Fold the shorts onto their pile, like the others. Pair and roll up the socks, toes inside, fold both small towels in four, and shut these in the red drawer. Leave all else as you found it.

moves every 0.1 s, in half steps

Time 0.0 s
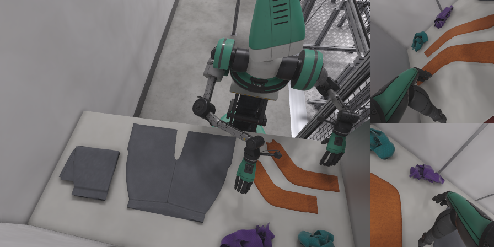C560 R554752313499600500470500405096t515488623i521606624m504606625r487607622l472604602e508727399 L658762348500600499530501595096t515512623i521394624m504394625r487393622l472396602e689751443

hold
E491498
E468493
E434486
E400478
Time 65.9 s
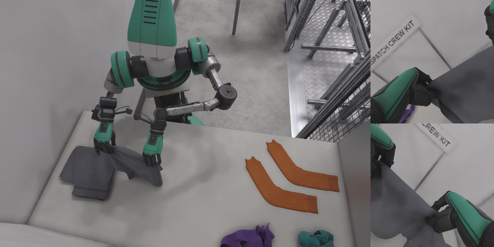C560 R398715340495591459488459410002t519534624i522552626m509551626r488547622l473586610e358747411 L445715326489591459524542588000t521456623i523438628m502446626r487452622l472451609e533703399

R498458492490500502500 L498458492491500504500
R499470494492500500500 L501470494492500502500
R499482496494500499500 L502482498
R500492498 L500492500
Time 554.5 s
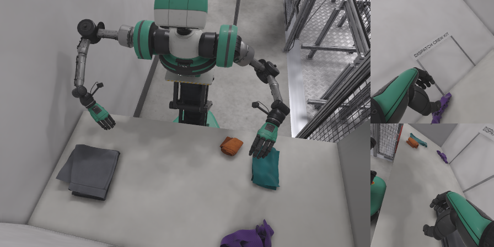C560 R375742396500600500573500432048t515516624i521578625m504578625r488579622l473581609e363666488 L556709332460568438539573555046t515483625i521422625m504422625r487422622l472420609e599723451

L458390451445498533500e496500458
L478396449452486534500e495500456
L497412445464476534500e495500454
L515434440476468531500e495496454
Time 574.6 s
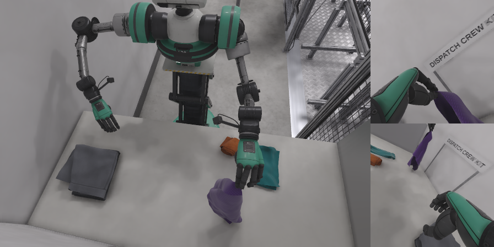C560 R398711374510598483550480416048t515516624i521578625m504578625r488579622l473581609e362659482 L530662288489574434511567574000t515461625i522449626m509448627r487452621l472451609e559698399

R530488486486500492500 L457460539500516500500
R530490488486500492500 L459464539500514500500
R530490488486500492500 L456466537500514502500
R530490488488500492500 L454466537500514500500
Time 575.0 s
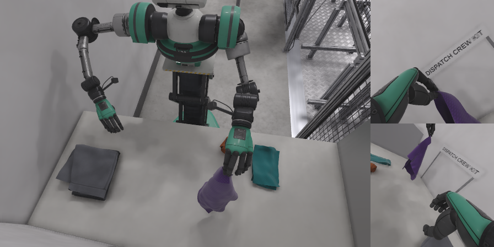C560 R406709370516595473548468418048t515516624i521578625m504578625r488579622l473581609e362659482 L520654297482574436520567572000t515461625i522449626m509448627r487452621l472451609e559697398

R533490490488500492500 L452466538500516500500
R533490490486500492500 L454466537500516500500
R531490490486500492500 L453470540500514502500
R533490490488500492500 L453470540500514502500
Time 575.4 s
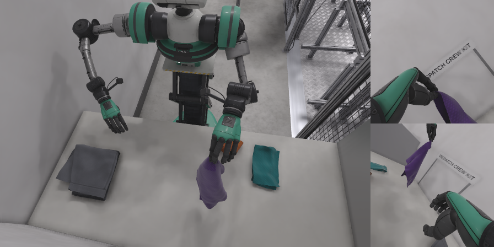C560 R412707367521591464546459422048t515516624i521578625m504578625r488579622l473581609e362661481 L510648306475574438527567569000t515460625i522449626m509447627r487452621l472451609e557695396

R533490490488500492500 L450472538500514500500
R533490492488500492500 L450474538502514500500
R531490492486500492500 L448476539502514500500
R531492492486500492500 L450476538500512500500
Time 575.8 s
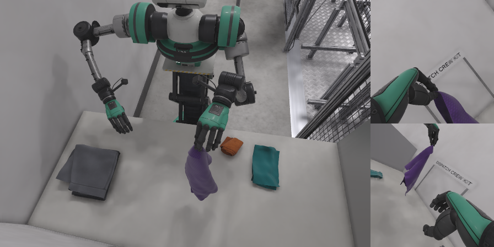C560 R419705365526586456544449426048t515516624i521578625m504578625r488579622l473581609e362663480 L499642314470575441534567566000t515460625i522449626m509447627r487452621l472451609e553693394

R529494494489500494500 L454480535500512500500
R528494497491500496500 L459484530500510500500
R520494496493500495500 L470488522500508500500
R514496497 L479492516500506502500
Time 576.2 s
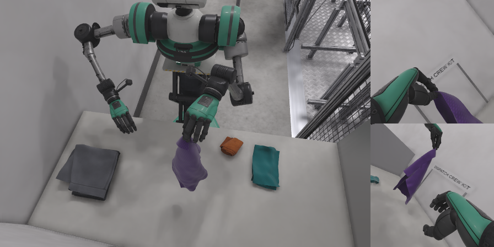C560 R424703364529582451542443429048t515516624i521578625m504578625r488579622l473581609e362666478 L492639319466574443538567564000t515460625i522449626m509447627r487452621l472451609e550692393

R508498498498500498500 L489496508
L496498503500502500500
L500500500
hold
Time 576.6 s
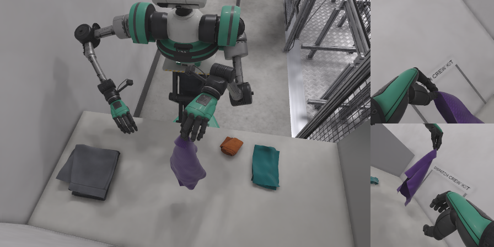C560 R425703364529582451542443430048t515516624i521578625m504578625r488579622l473581609e362666478 L491639320465574443539567563000t515460625i522449626m509447627r487452621l472451609e550692393

hold
hold
hold
hold
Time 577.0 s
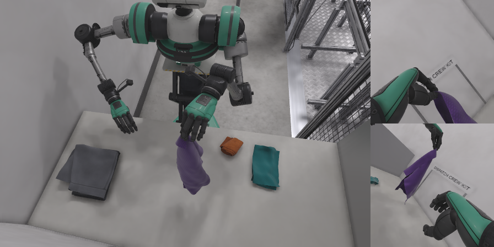C560 R425703364529582451542443430048t515516624i521578625m504578625r488579622l473581609e362666478 L491639320465574443539567563000t515460625i522449626m509447627r487452621l472451609e550692393

hold
hold
hold
hold
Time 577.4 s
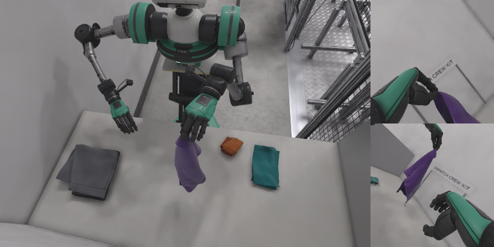C560 R425703364529582451542443430048t515516624i521578625m504578625r488579622l473581609e362666478 L491639320465574443539567563000t515460625i522449626m509447627r487452621l472451609e550692393

hold
hold
hold
hold
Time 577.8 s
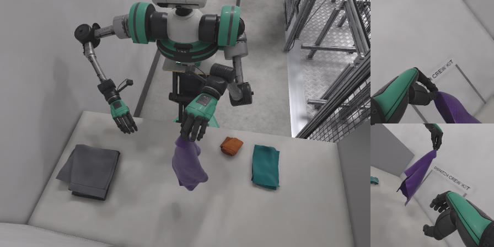C560 R425703364529582451542443429048t515516624i521578625m504578625r488579622l473581609e362666478 L491639320465574443539567563000t515460625i522449626m509447627r487452621l472451609e550692393

hold
hold
hold
hold
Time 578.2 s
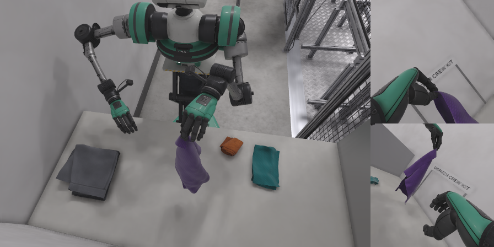C560 R425703364529582451542443429048t515516624i521578625m504578625r488579622l473581609e362666478 L491639320465574443539567563000t515460625i522449626m509447627r487452621l472451609e550692393

hold
hold
hold
hold
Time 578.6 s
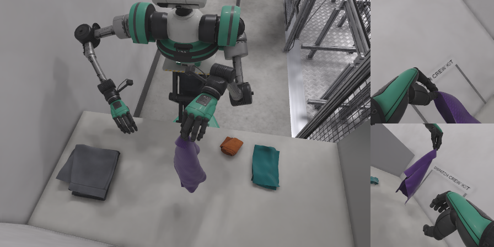C560 R425703364529582451542443429048t515516624i521578625m504578625r488579622l473581609e362666478 L491639320465574443539567563000t515460625i522449626m509447627r487452621l472451609e550692393

hold
hold
hold
hold
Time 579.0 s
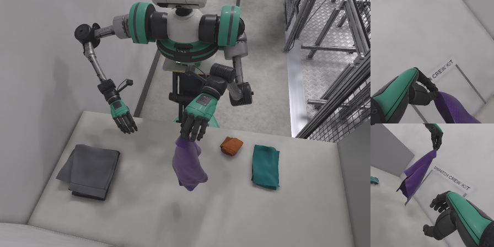C560 R425703364529582451542443430048t515516624i521578625m504578625r488579622l473581609e362666478 L491639320465574443539567563000t515460625i522449626m509447627r487452621l472451609e550692393

hold
hold
hold
hold
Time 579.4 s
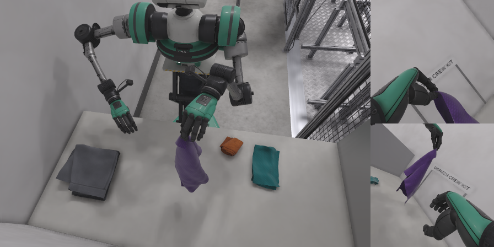C560 R425703364529582451542443429048t515516624i521578625m504578625r488579622l473581609e362666478 L491639320465574443539567563000t515460625i522449626m509447627r487452621l472451609e550692393

hold
hold
hold
hold
